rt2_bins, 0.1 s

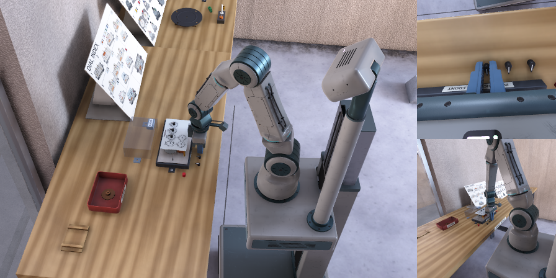R 339 -159 14, -1 0 -100, 8 100 0, 9. Base. Camera 309 1080 1489, 0 -66 -75, -100 -2 2

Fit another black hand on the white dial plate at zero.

0 128 128 128 128 128 128 255 128 128 128
